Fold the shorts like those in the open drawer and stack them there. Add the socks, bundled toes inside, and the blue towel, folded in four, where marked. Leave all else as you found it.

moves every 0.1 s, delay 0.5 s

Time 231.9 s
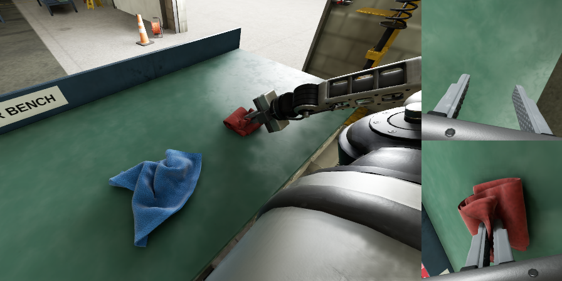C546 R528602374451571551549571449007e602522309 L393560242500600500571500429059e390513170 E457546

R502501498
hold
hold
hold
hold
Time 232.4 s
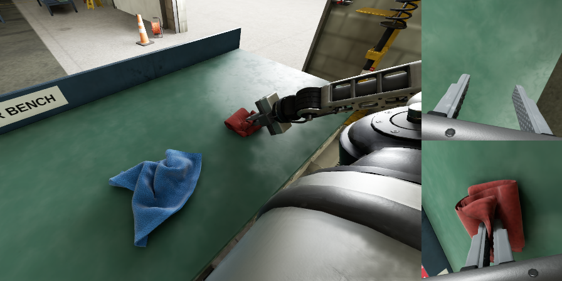C546 R530603372451571551549571449007e603522307 L393560242500600500571500429059e390513170 E457546

R503497497497500498516
R506494494495500495520
R510493489493500494500
R512492486492500494503
R511489488492500492500
R507486492491500491503
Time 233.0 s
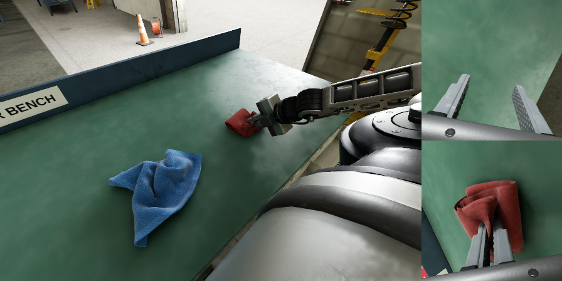C546 R530603371451571551549570449008e603522307 L393560242500600500571500429059e390513170 E457546

R504483494490500491500
R503481495490500491500
R502481495490500492500
R501483497490500492505
R498484500491500492500
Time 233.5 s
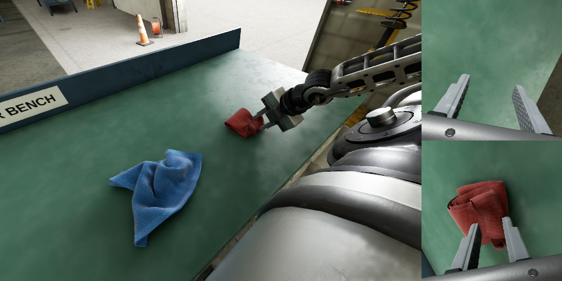C546 R536598366462583540558555440033e600508306 L393560242500600500571500429059e390513170 E457546

R495485502492500492500
R493486504492500493500
R491486506492500493504
R489487508492500492500
R487488510492500492500
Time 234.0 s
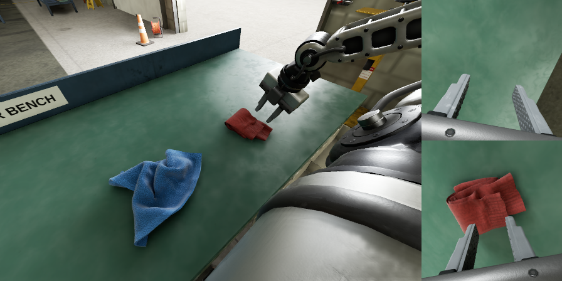C546 R537588363477595523566533432038e597503307 L393560242500600500571500429059e390513170 E457546

R488490510493500494500
R490492509495500495500
R493494508497501496500e483565521
R494497507497501497503e479558516
R495497504498500498500e481537511
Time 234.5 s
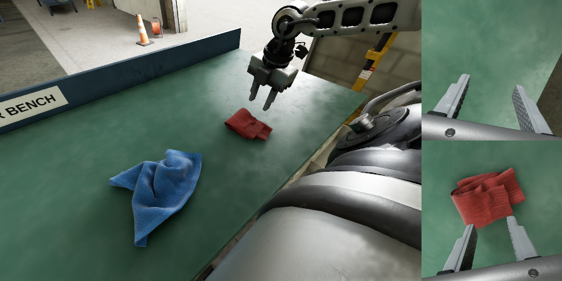C546 R532580366492599509569512429042e593510317 L393560242500600500571500429059e390513170 E457546

Re492514504
hold
hold
R499500500
hold
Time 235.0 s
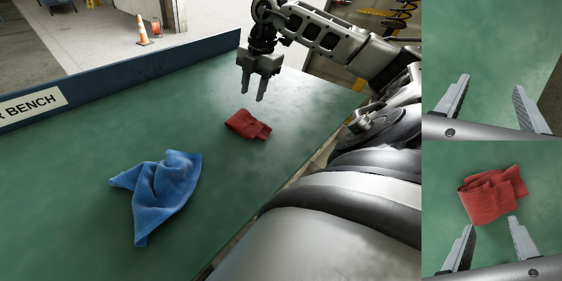C546 R527576371499600500569501428045e584540329 L393560242500600500571500429059e390513170 E457546

hold
hold
E513505
E539516
E571528
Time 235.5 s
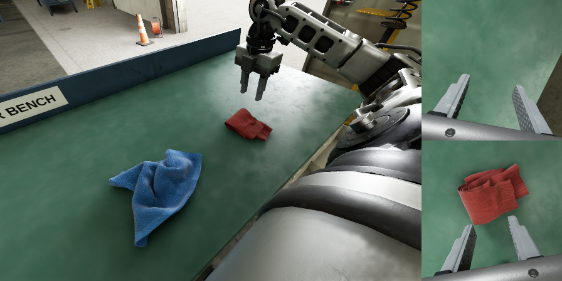C546 R527576371500600500569500428045e582543330 L393560242500600500571500429059e390513170 E457546

E592537
E594538
E573529
hold
hold
hold
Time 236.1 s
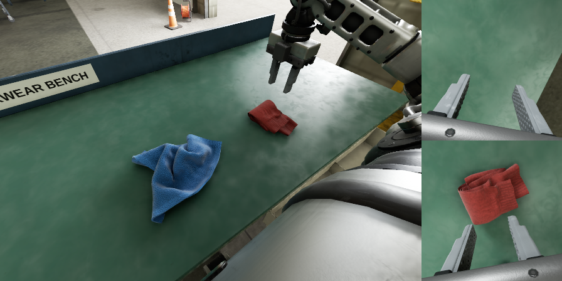C551 R553575364500600500554500416045e599542314 L398559263500600500556500417059e381511193 E468550

hold
hold
hold
hold
R493501499500497500500e500498501 L510504500
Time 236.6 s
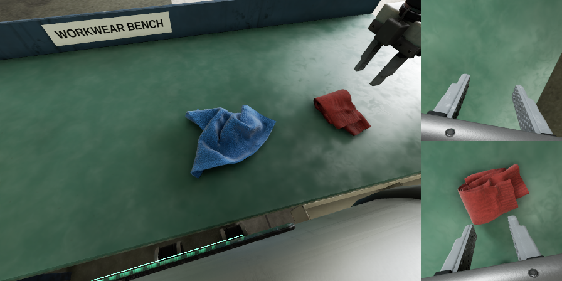C558 R590573344500600500526500404045e620540282 L412556294500600500529500404059e375509233 E486557

R486503498500494500497e500498501 L521508499
R479505497500492500500e498498505 L531511499
R474507496500490500500e497502506 L538513499500501500497
R472507496500489500500e495504509 L541515499
R471507496500489500500e494506510 L541515499
R471506496500489500500e493507511 L541515499
R472506495500488500500e492507512 L541515500
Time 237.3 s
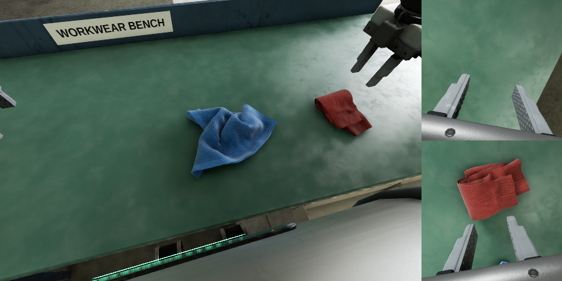C558 R586573343500600500532500405042e620539282 L418559294500600500529500404059e376509235 E486557

R472507495500488501500e491507512 L541515500
R471507496500489501500e491504513 L541515499500500499497
R471506496500489500500e490504514 L541514499
R472506496500489500497e489504514 L540514499500501500500
R472507496500489500500e489503514 L540515499
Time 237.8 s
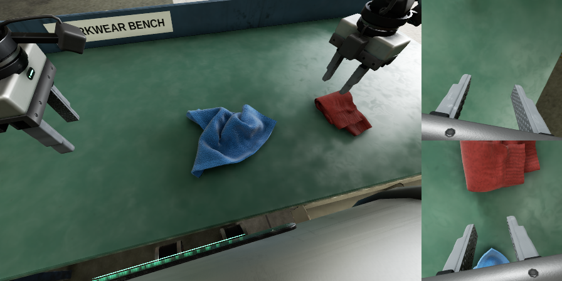C558 R571577340501600500551500414042e616542287 L441567294499600500528500404056e382505250 E486557

R472507496500489500500e488502515 L541516499500500499497
R472506495500489500500e488504514 L541515499
R472506496500489501500e486505514 L540514499501501500500
R475506497500490501500e486504513 L536512500
R479505497500492500500e489501511 L529511500
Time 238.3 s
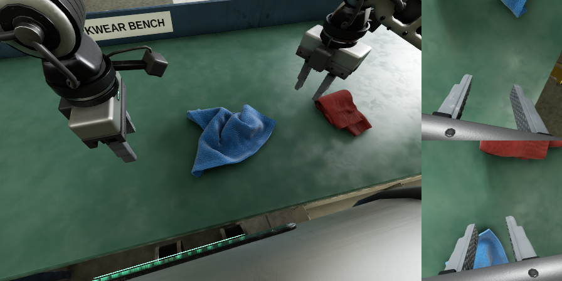C558 R555581337501600500569500427039e611545294 L464575294499600499527500404053e396503270 E486557

R484503497500494500500 L522508499500500499500
R489502498500496500500 L516506499
R495501499500498500500 L508503500
L502501500
R500500500
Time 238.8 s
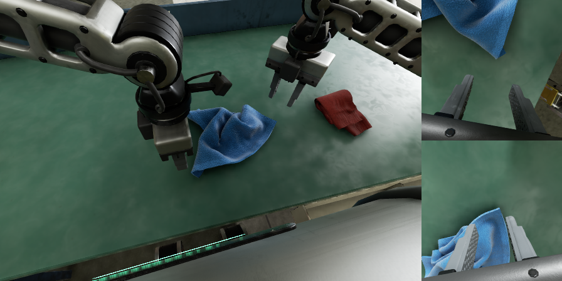C558 R539585334501600500583500444039e602547303 L486584294499600500526500404050e419506286 E486557

hold
R500501500 L500500500500500500497
R500506499 L500505500
R501512498 L501511500
R501517498499499500500 L502517500
R501521497 L502521500
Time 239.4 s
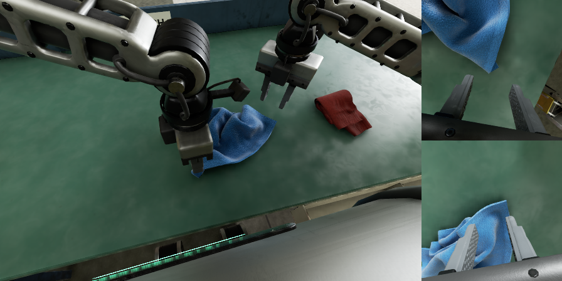C558 R536585334501600501585500447039e600547305 L491585294500600500526500404050e423507288 E486557

R501524496 L502523500
R501523496500500501500 L503523501500500500497
R501520497 L503521501
R501517498 L502517500
R501513498 L501512500
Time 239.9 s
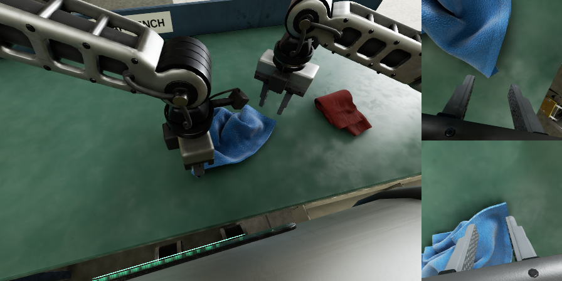C558 R537593333501600500585499448039e601550303 L491592294500600500526500404047e424511289 E486557

R500509498 L501508500
R500505499 L500505499
R500502500
L500500500
hold
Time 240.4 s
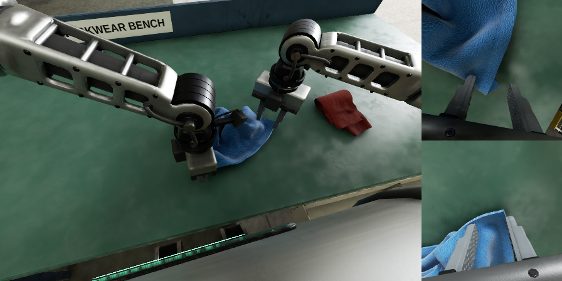C558 R537603331500600499585500448039e602552300 L493603295500600500526500404044e427517291 E486557

hold
R500501500
R500502500 L500502500
L500503500
R500502500 L500503500
R500502500 L500502500
R500503500 L500503500
hold
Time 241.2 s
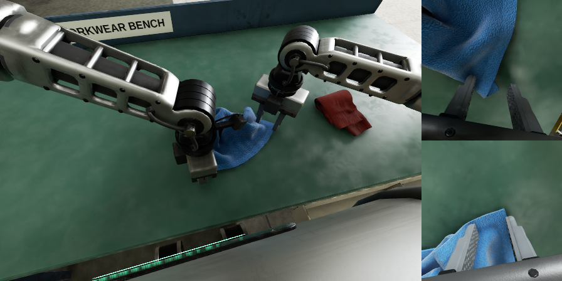C558 R537604331499600500585500448039e602553300 L493604294500600500526500404044e428518292 E486557

R500502500500500500492 L500502500499500500493
hold
hold
hold
R501502500499500499494 L500503500500500500491
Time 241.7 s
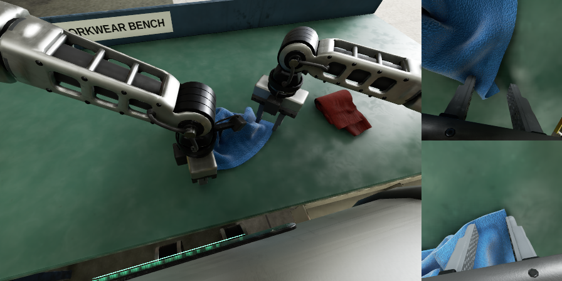C558 R537605331499600500585500448039e602553300 L493605294500600500526500404044e428519292 E486557

hold
hold
R501503500
hold
hold
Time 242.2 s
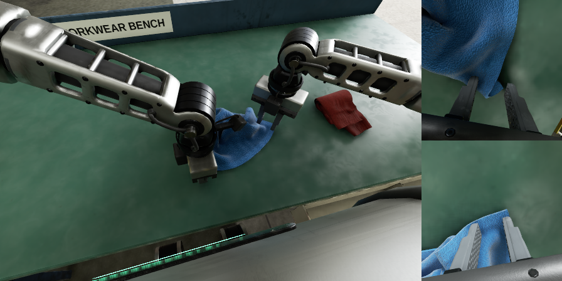C558 R537605331499600500585501448031e603553300 L493605295500600500526500404037e428519292 E486557

hold
hold
hold
R501503499 L500503499
hold
hold
R501503500500500499493 L500503499499500500493
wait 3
R501503499499500499493 L500503499499500500493
hold
R501503500500500500496 L499503499499500500494
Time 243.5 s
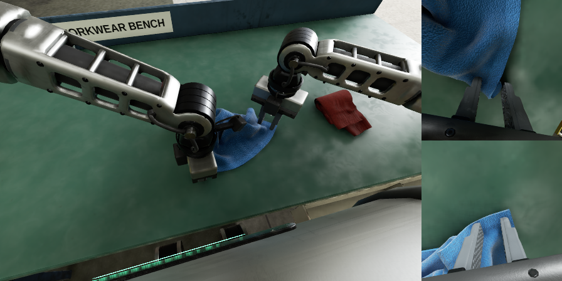C558 R537605331499600500585501448018e602553300 L493605295500600501526501404021e428519292 E486557

hold
R501503500499500499495 L500504500499500500495
R501503500499500499500 L500503500499500500495
hold
hold
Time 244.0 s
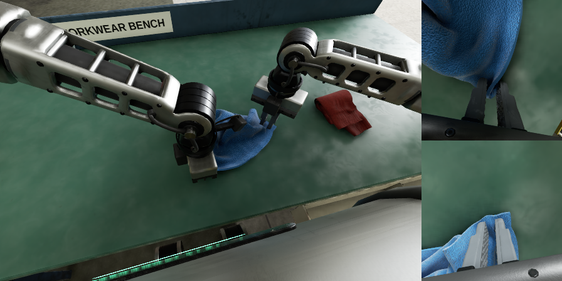C558 R537605331499600500585500448011e602553300 L493605295500600501526501404015e428519292 E486557

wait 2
R500500499500501499500 L499500500
R500496499500503499500 L497496500
R499491499500504500500 L496492501
R499486498500505500500 L495487503
R499485498500505500500 L495485503
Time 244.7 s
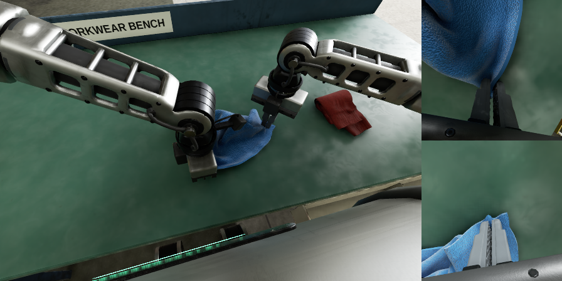C558 R537605331499600499585500448003e602553300 L493605295500600500526500404006e428519292 E486557

R498485499500505500500 L495485503
R499485499500506500500 L495486503
R499485499500506500500 L494486503
R499485499500505499500 L495485503
R498486499500505500500 L495486503
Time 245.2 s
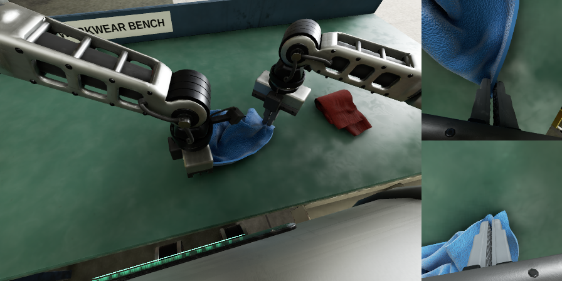C558 R537600330500600500581500442003e602552301 L491600295500600500526500404006e425516291 E486557

R499488498500505500500 L495488503
R499490499500504500500 L496490503
R499492499500503500500 L498492502
R499494500500502500500 L498495501
R500497500
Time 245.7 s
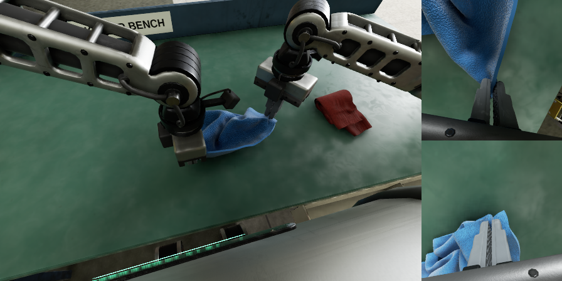C558 R536592330500600500575499434003e602550302 L488592297500600500526500403006e421512289 E486557

L500499500
hold
L500500500
hold
R499499500500501500500 L499499501
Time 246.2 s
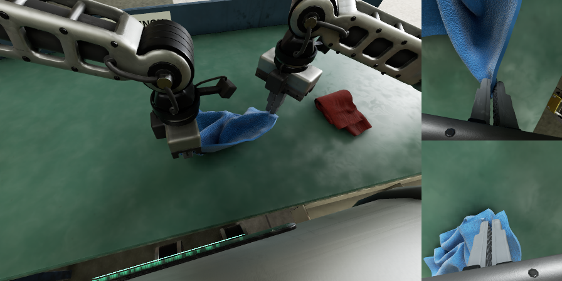C558 R536587329500600500571500430003e601549303 L486588298500600500526500404006e419509287 E486557

R498494501501502500500 L497494502501500500500
R497488502502504501500e499492504 L494488505
R495482502502505501500e499486506 L491482507502500501500
R493478502502506502500e498484507 L489478508503500501500
R492477503502506502500e496483508 L488477509503500501500
R493477504502507502500e497483507 L488477509503500501500
R493477504502507502500e495483507 L488476510503500501500
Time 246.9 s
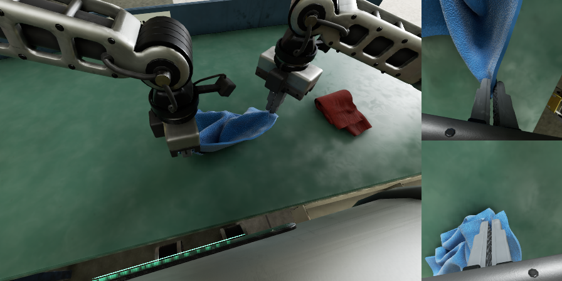C558 R535586329500600500570500429003e601549304 L486586298500600500526500404006e418509286 E486557

R492477504502507502500e495482507 L488477510503500501500
R492477504502506502500e496480506 L488477510503500501500
R492477504503506502500e494482506 L487477510503500501500
R491477504503507501500e493483507 L488477510503500501500
R491478505502507501500e493484507 L487478511503500501500
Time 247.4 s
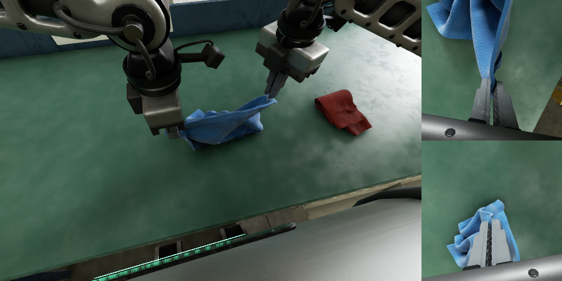C558 R532574331497600505562505422003e599540307 L480574303499600505526505404006e413502282 E486557

R491477505502506502500e493483505 L487478511e497495495
R491477505503506502500e494481504 L488477510503500501500e494491491
R491478505503505501500e493480504 L487478510e494490490
R491478506502504501500e492479503 L487477510503500501500e494492491
R490478506502504501500e491478502 L487478511e495494492
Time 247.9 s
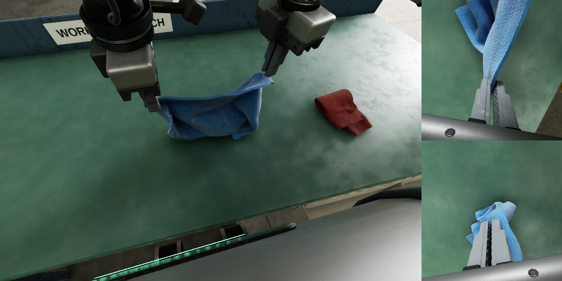C558 R527561333495599510552511415003e596529311 L473561308497599510526511404006e408496276 E486557

R490478506502504501500e491479502 L487478511503500500500e496494492
R490478506502504501500e489482503 L487478511503500501500
R489478506502504501500e489482502 L487478511502500501500
R489478507502504501500e488480501 L487479512502500501500
R489478507503504501500e489481500 L487478512503500500500
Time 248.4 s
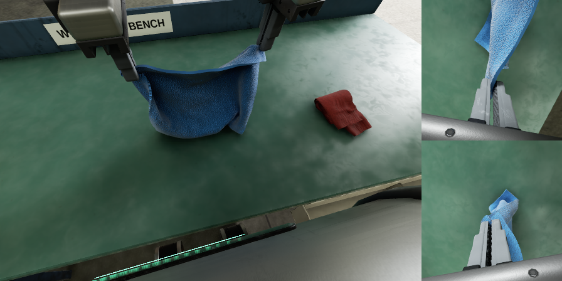C558 R522548336494599515542516411003e591517314 L465548314495599515526516405006e404492270 E486557

R489478507503504501500e488481500 L487478511503500501500
R488478507502504501500e487480499 L487478511502500501500
R488478508502504501500e484482500 L487479512502500501500
R488479508503504501500e485486500 L487480512503500501500
R490482507502503501500e487485498 L488482510
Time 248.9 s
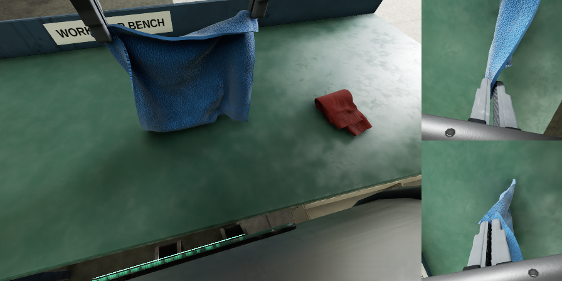C558 R516537339493598518535520409003e586508314 L458537320495598519526519405006e403490267 E486557

R492485506502502501500e490484496 L490484508502500500500
R493488505502502501500e492488497 L493488507
R495492503501502500500e493493499 L495492505
L498496502501500501500
hold
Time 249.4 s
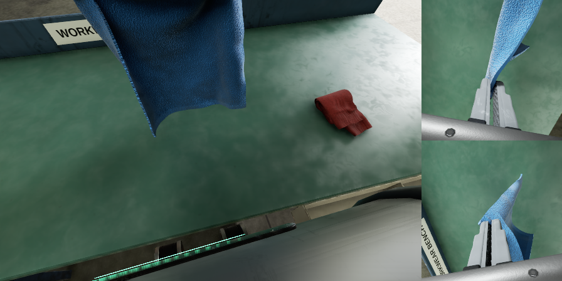C558 R510524343493597523528524407003e578498314 L450525326493597523525524406006e403487265 E486557

R500500500
hold
hold
E504497
E520479
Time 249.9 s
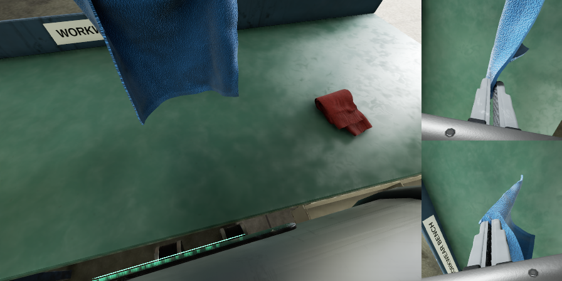C558 R506519345494597525525526407003e574493313 L447519329493597525525526407006e403486265 E486557

E541455
E555438
E551443
hold
hold
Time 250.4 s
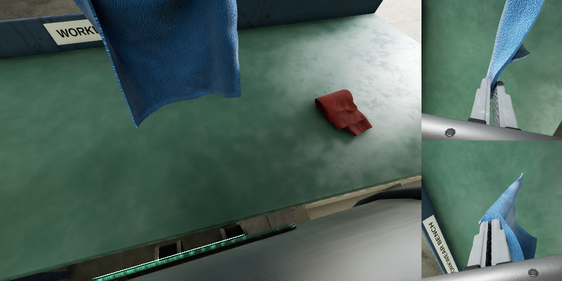C558 R507519345494597525525526407003e574493313 L447519329493597525525526407006e403486265 E486557

hold
hold
hold
hold
hold
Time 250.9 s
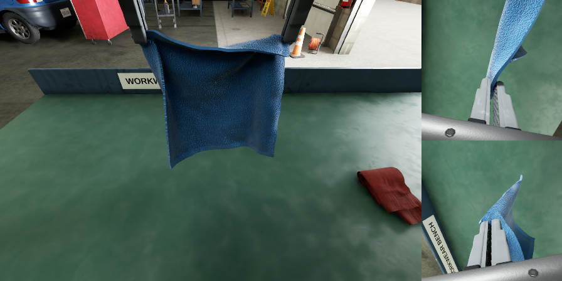C543 R532524338500597526503526404003e591498290 L471524336499597526503526403006e413491283 E499543

hold
hold
hold
hold
hold
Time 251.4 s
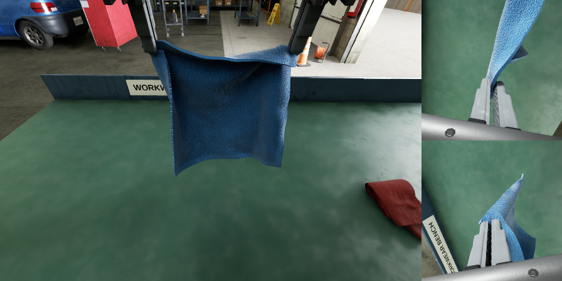C542 R534524337500597526501526403003e592498289 L473524336499597526501526403006e414491284 E500541

hold
hold
hold
hold
hold
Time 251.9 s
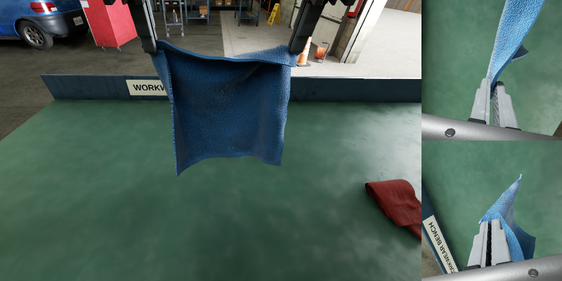C542 R534524337500597526501526403003e592498289 L473524336499597526501526403006e414491284 E500541

hold
hold
hold
R499500494498500500500 L499500494498500500500
R498501486495500500500e501494496 L497501487495500500500
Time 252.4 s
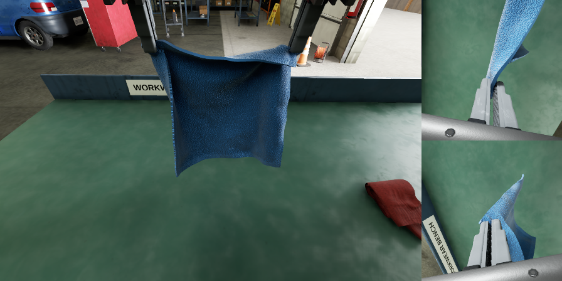C542 R534524337500597526501526403003e592498289 L473524336499597526501526403006e414491284 E500541

R498501479492500500500e501491493 L495501480493500500500
R497501475491500501500e501493494 L495502475491500500500
R497502474490500501500e501494495 L495502474490500500500
R498503474489500500500e501492494 L495503474490500500500
R498503474489500500500e500494496 L495503474490500500500
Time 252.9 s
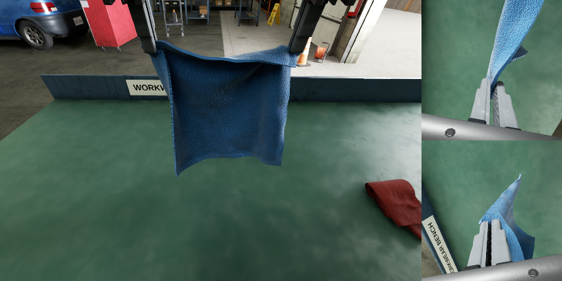C542 R534524336500597525501525403003e592498288 L472524335499597524501524403006e414491284 E500541

R497503474490501500500e501498497 L496504474489500500500
R498504474490500500500e502497496 L497504475489500500500
R499504475489500500500e502494494 L498504475490500500500
R499504475489500501500e503497495 L499504474490500500490
R499505474490500501500e504501498 L499505474490500500500
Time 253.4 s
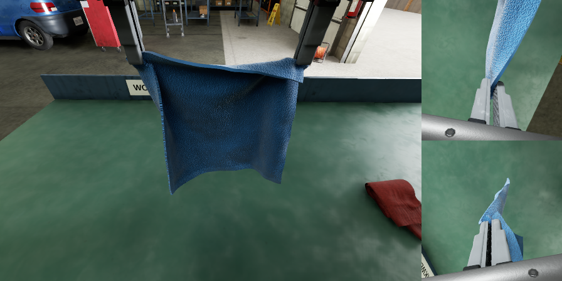C542 R533525323500600508501508400003e593494285 L470525322500600508501508400006e410492283 E500541

R500506473490500500500e505503498 L499507473490500500500
R500508471490500500500 L499508471490500500500
R500509471491500500500 L500509472490500500500
R500510474491500500500 L500510474490500500500
R500512479490500500500 L500512478490500500500
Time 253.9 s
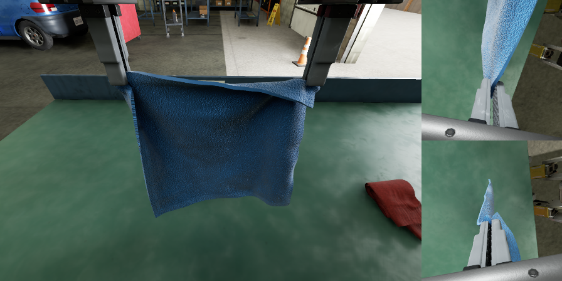C542 R532527308500599489501489401003e594492283 L469527308500599489501489401005e407493281 E500541

R499514485491500500500 L500514485491500500500
R500517495495500500500 L500517495
R500519504 L500519504e499506503
R500519511 L500519511e500505504
R500518515502500500500 L500518515501500500500
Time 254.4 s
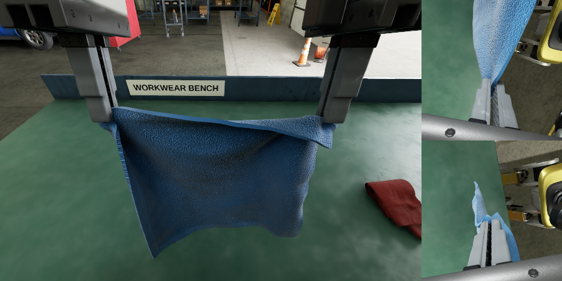C542 R532532293500596472501472404003e597494282 L469532292501596472501472404005e404496281 E500541

R500517519504500500500 L500517519503500500500
R500515520504500500500e498504504 L500515520504500500500
R500514521504500500500e497503504 L500514521504500500500
R500513521504500500500e496504505 L500514521504500500500
R501514521504500500500e497506506 L500514521504500500500
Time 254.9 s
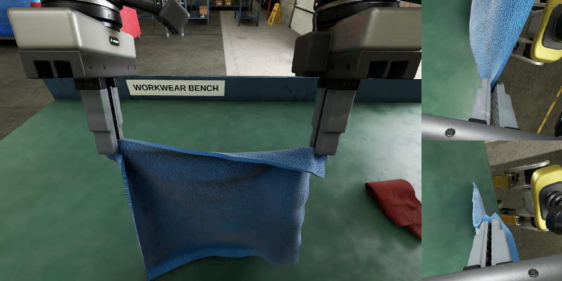C542 R532541291500593464501464407003e598499284 L469542291501593464501464407005e403500283 E500541

R501515520504500500500e497506506 L500514520504500500500
R500515519503500500500e496505506 L500515519503500500500
R500515519503500500500 L500516519503500500500
R500516519504500500500 L500516519504500500500
R500517518504500500500 L501516518504500500500
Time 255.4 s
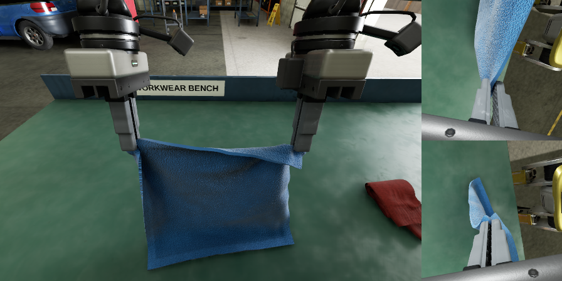C542 R532550302500596470501470404003e597502287 L469550302501596471501471404005e404504286 E500541

R500517517503500500500 L501516517504500500500
R500517518503500500500 L500517518504500500500
R500517518504500500500 L500517518504500500500
R500516518504500500500 L500517518503500500500
R501516517504500500500 L500517518504500499500
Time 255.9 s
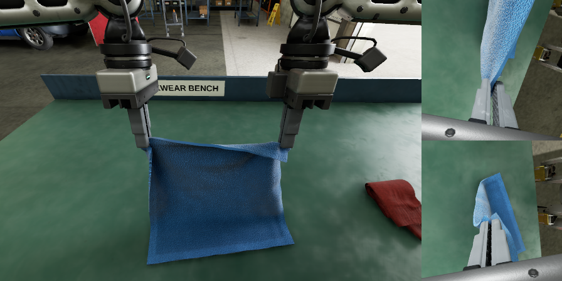C542 R532559313500597477501477403003e595505290 L468559313500597477501477403005e406507289 E500541

R500517517504500500500 L500517517504500500500
R500517517503500500500 L500517517503500500500
R501517518503500500500 L500517518503500500500
R501517518503500500500 L500517518503500500500e506504504
R500517517503500500500 L500517517503500500500
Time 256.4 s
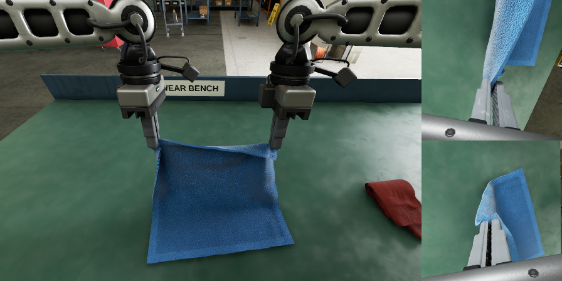C542 R532568323500598482501482402003e592510294 L468568323500598482501482402005e408512292 E500541

R500517517503500500500 L501516517503500500500
R500517517503500500500 L500517517503500500500
R500517517503500500500 L500518517504500500500
R500517517503500500500 L500517517
R501517517503500500500 L500517517503500500500
